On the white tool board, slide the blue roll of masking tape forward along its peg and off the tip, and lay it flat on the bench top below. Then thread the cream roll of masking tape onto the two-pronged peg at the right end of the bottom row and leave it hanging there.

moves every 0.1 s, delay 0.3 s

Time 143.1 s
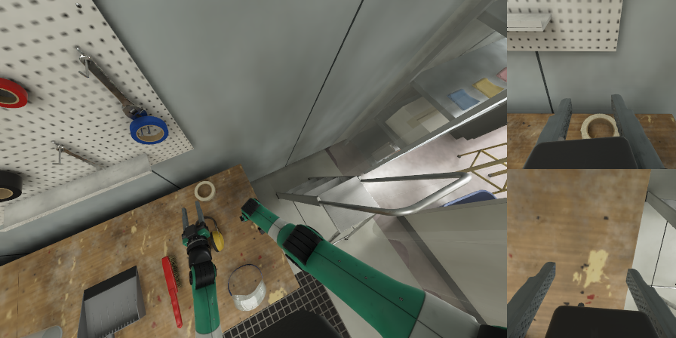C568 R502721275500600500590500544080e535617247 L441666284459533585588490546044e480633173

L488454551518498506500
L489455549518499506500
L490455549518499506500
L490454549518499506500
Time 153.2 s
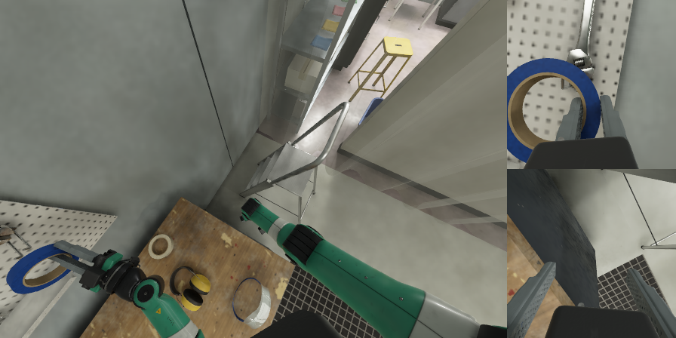C568 R505717269500600500591500542080e537613241 L382618238410483541544476587019e480629169

L497553481488500480500
L497553481488500479500
L497553481488500479500
L497553482488500479500
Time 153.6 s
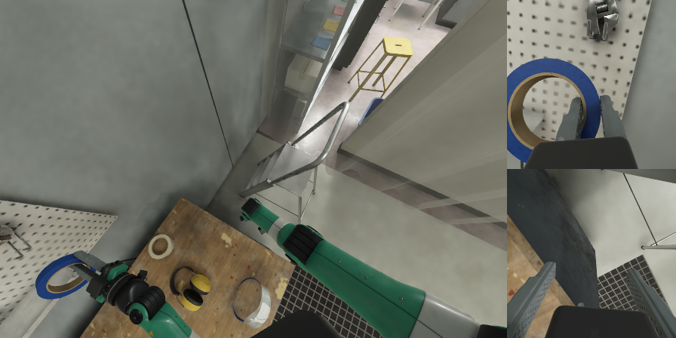C568 R505717269500600500591500542080e537613241 L381636231409510541538478590019e483629166

L497553482488500479500
L498553481489500479500
L498553480489500479500
L498552480488500479500
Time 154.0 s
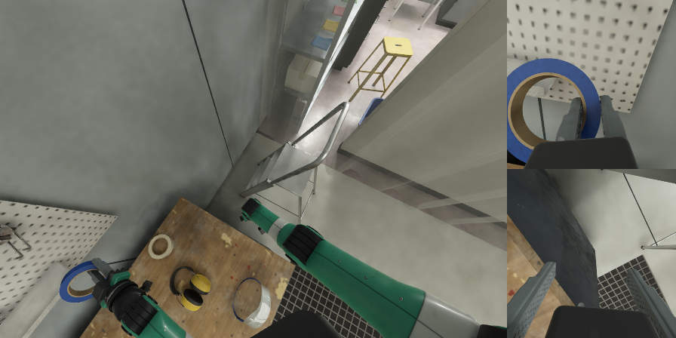C568 R505717269500600500591500542080e537613241 L380654225415537537533482593019e483629167

L497553480488500479500
L497552480488500479500
L497553480488500479500
L498553479488499479500
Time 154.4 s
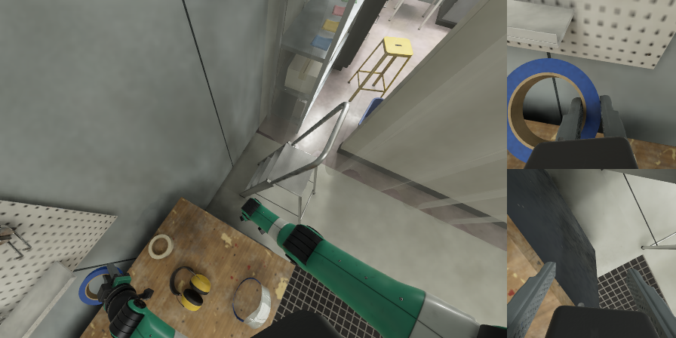C568 R505717269500600500591500542080e537613241 L379673218427562531529487595019e477629170

L498553479488499479500
L499552479488499479500
L499549480489500480500
L499541483491500483500
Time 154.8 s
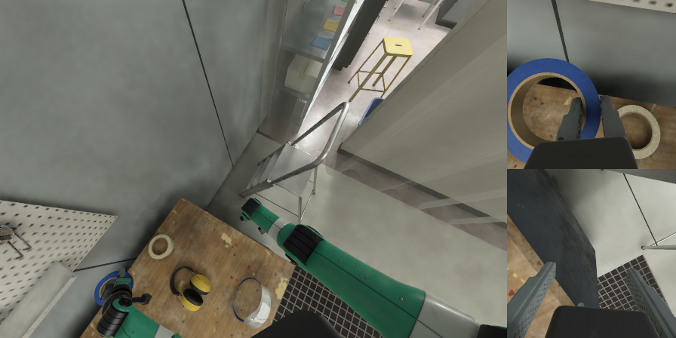C568 R505717269500600500591500542080e537613241 L378691211445581521526493596019e466627174

L500530487493500487500
L501517492
L501508496
L500502498499500499500
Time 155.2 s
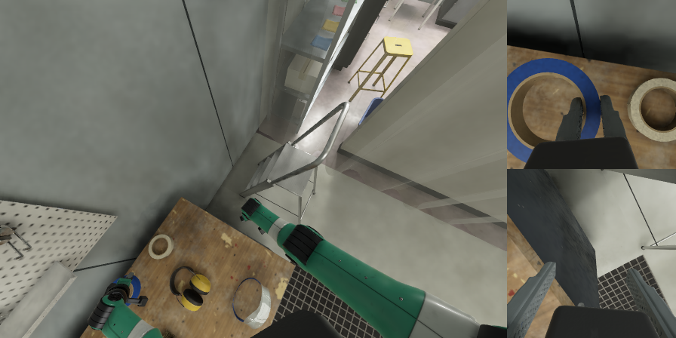C568 R505717269500600500591500542080e537613241 L377707205463592511525498597019e450621179

hold
hold
L500500500
R500504500e500504500 L500504500e500504501
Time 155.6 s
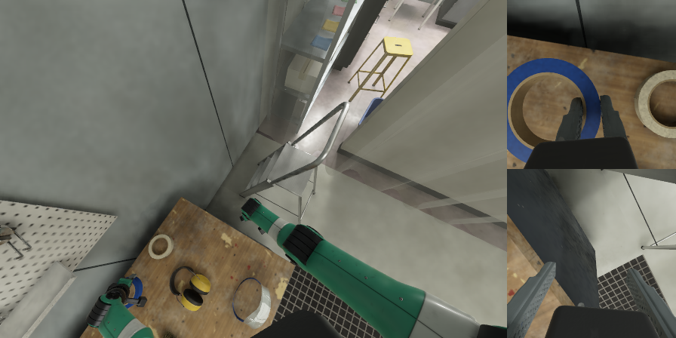C568 R505717269500600500591500542080e537613241 L377708204466594509525499597019e447619180

R500512500e500512500 L500512500e500512500
R500521500e497517503 L500521500e500520501
R500529500e490514509 L500529500e497523502
R499533501e491517508 L500532500e496525502
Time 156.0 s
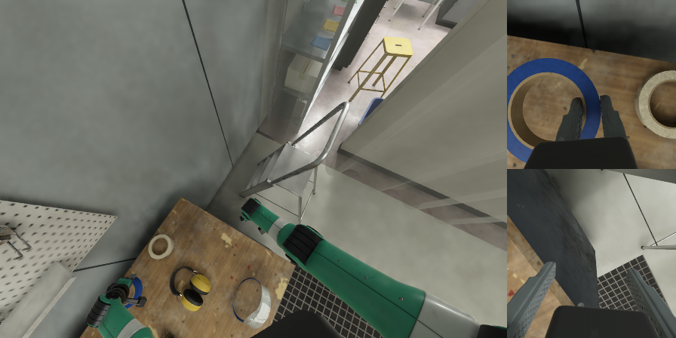C568 R505718269500600500591500542080e537614241 L377710204466594509525499597019e447620180

R499532501e494522505 L500531500e497526502
R499531500e499527501 L500530500e499527501
R499530501e500529499 L500529500e499527501
R499530501e500529500 L500528500e500528501
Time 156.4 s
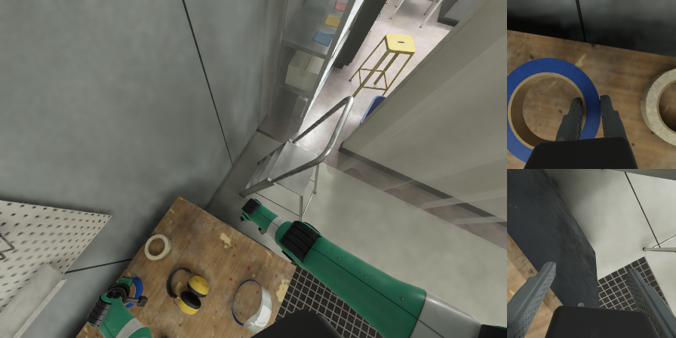C568 R501721272499600500590500543080e530612246 L374712205466594509524499597019e443621183

R500526501e502530498 L500525500e504530499
R499519501e510535491 L500517500e506527498
Re510525491
R500503499
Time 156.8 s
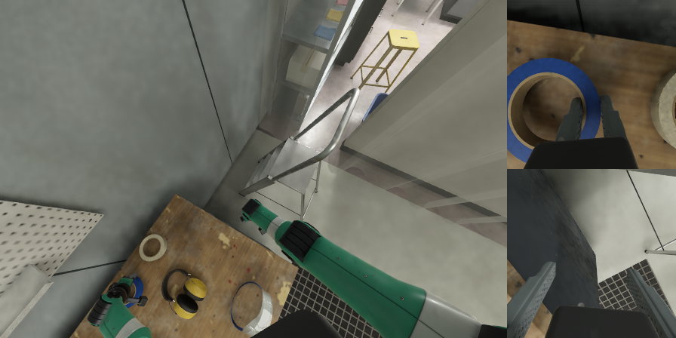C569 R493723273500600500591500542080e523615247 L366715208466594509525499597019e434624184

hold
hold
hold
hold
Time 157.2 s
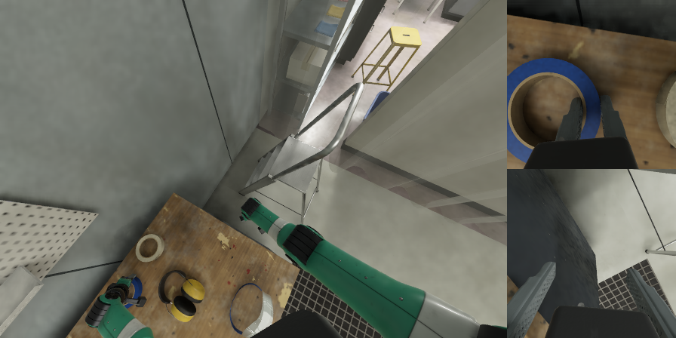C569 R499717272500600500590500544080e533613243 L373708205466594509524499597019e444620182

L500501500500500500517
hold
hold
L500500500
L500498500500500501500
